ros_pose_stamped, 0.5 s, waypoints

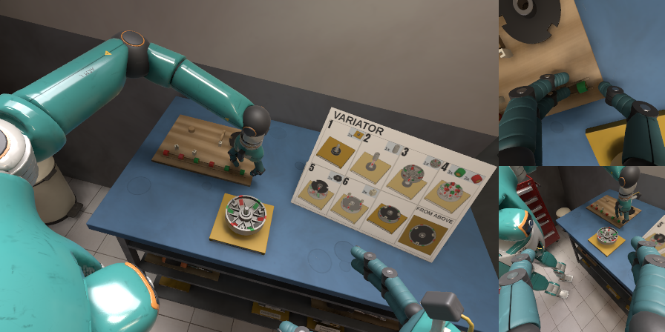R 403 -97 330, -25 83 -50, 97 25 -5, 126, tips 0 -75 146, 12 74 147, -12 74 147. L 520 344 48, 12 22 -97, 46 -88 -14, 39, tips 0 32 146, 12 -25 147, -12 -24 147. Base. Camera 217 -133 687, 37 55 -75, 90 -41 14
right_pose: {position: {x: 0.4032, y: -0.0972, z: 0.3302}, orientation: {x: -0.540, y: -0.679, z: -0.286, w: 0.408}}
right_gripper: {position: 0.1261}
right_thumb: {thumb_x: 0.0000, thumb_y: -0.0749, thumb_z: 0.1456}
right_index: {index_x: 0.0115, index_y: 0.0736, index_z: 0.1467}
right_middle: {middle_x: -0.0115, middle_y: 0.0736, middle_z: 0.1467}
left_pose: {position: {x: 0.5199, y: 0.3441, z: 0.0480}, orientation: {x: -0.964, y: -0.232, z: -0.087, w: 0.093}}
left_gripper: {position: 0.0392}
left_thumb: {thumb_x: 0.0000, thumb_y: 0.0318, thumb_z: 0.1462}
left_index: {index_x: 0.0115, index_y: -0.0251, index_z: 0.1471}
left_middle: {middle_x: -0.0115, middle_y: -0.0239, middle_z: 0.1468}
base: {forward: 0.0000, left: 0.0000, turn_left: 0.000}

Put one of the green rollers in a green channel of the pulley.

right_pose: {position: {x: 0.4031, y: -0.0969, z: 0.3303}, orientation: {x: -0.540, y: -0.679, z: -0.286, w: 0.408}}
left_pose: {position: {x: 0.5190, y: 0.3444, z: 0.0396}, orientation: {x: -0.964, y: -0.232, z: -0.087, w: 0.092}}
left_gripper: {position: 0.0220}
left_thumb: {thumb_x: 0.0000, thumb_y: 0.0217, thumb_z: 0.1457}
left_index: {index_x: 0.0115, index_y: -0.0153, index_z: 0.1467}
left_middle: {middle_x: -0.0115, middle_y: -0.0167, middle_z: 0.1458}
